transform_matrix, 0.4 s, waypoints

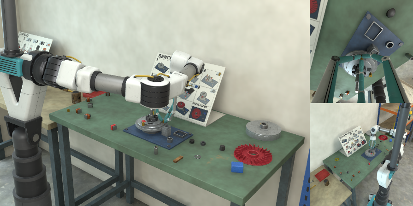R 434 -439 66, -6 21 -98, -100 4 7, 6, tips 0 -8 199, 8 3 199, -10 6 199. Base. Camera -922 -1222 791, 79 49 -38, 53 -85 1
matrix: -0.058 -0.997 -0.057 0.434 -0.976 0.044 0.212 -0.439 -0.209 0.068 -0.976 0.066; gripper: 0.006; thumb: 0.000 -0.008 0.199; index: 0.008 0.003 0.199; middle: -0.010 0.006 0.199
base: 0.000 0.000 0.000

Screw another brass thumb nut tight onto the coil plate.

matrix: -0.912 -0.405 -0.063 0.432 -0.409 0.886 0.219 -0.438 -0.033 0.225 -0.974 0.066; gripper: 0.000; thumb: 0.000 0.003 0.195; index: -0.010 0.000 0.193; middle: 0.003 -0.001 0.194
